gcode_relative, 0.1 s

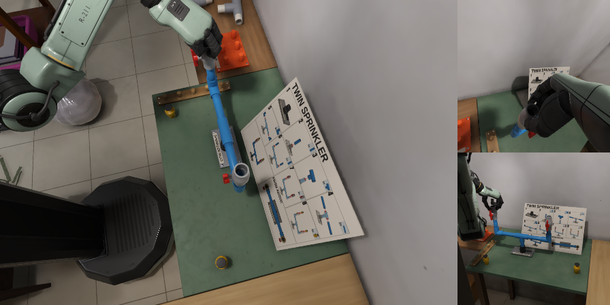R 663 225 312, 19 13 -97, 63 -78 2, 26, tips 19 32 148, 31 78 150, 7 76 150, -13 52 68. Base. Camera 595 -270 821, 8 34 -94, 96 -28 -2

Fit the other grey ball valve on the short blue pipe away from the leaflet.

G91 G1 X0.0 Y0.2 Z-2.9 A0.0 B0.0 C0.0 S12.0
